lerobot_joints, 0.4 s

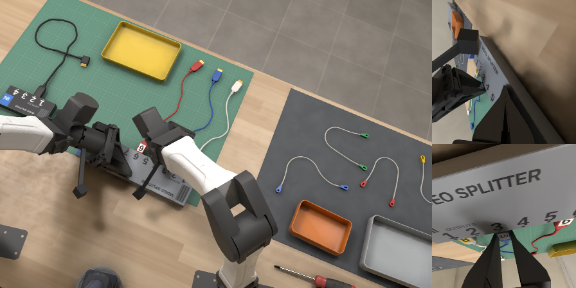R joints 45 12 115 34 118 55, 349 -80 21, 53 -13 -84, 25 97 1, 19. L joints 29 9 141 -11 46 51, 279 15 31, 8 -83 -55, -4 55 -84, 0. Camera -84 -133 1101, 42 -4 -91, 20 -97 14
{"right_j1.pos": 44.8, "right_j2.pos": 12.3, "right_j3.pos": 115.5, "right_j4.pos": 33.6, "right_j5.pos": 117.6, "right_j6.pos": 54.6, "right_grip.pos": 25, "left_j1.pos": 29.2, "left_j2.pos": 9.5, "left_j3.pos": 140.6, "left_j4.pos": -10.7, "left_j5.pos": 46.4, "left_j6.pos": 50.8, "left_grip.pos": 0}

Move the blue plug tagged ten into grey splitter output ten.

{"right_j1.pos": 40.2, "right_j2.pos": 11.2, "right_j3.pos": 112.8, "right_j4.pos": 17.4, "right_j5.pos": 132.7, "right_j6.pos": 53.7, "right_grip.pos": 19, "left_j1.pos": 29.3, "left_j2.pos": 9.2, "left_j3.pos": 140.5, "left_j4.pos": -10.1, "left_j5.pos": 46.5, "left_j6.pos": 50.0, "left_grip.pos": 0}
